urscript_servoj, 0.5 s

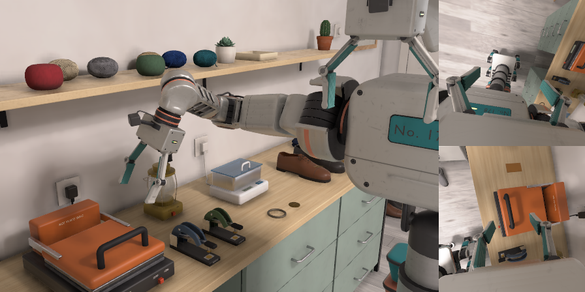R joints 122 109 -102 129 -147 118 155, 372 -616 292, 34 -24 -91, 0 -97 26, 89. L joints 137 1 -86 81 -87 124 -137, 337 -64 551, 0 0 -100, 0 -100 0, 144. Torso joints 327. Camera 980 161 697, -73 -61 -29, -64 77 0
servoj([2.1260, 1.8969, -1.7792, 2.2582, -2.5632, 2.0630, 2.7032]) # right
rq_move(97) # right
servoj([2.3977, 0.0120, -1.4940, 1.4136, -1.5151, 2.1702, -2.3864]) # left
rq_move(0) # left
set_torso([0.327])

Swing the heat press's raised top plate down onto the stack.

halt
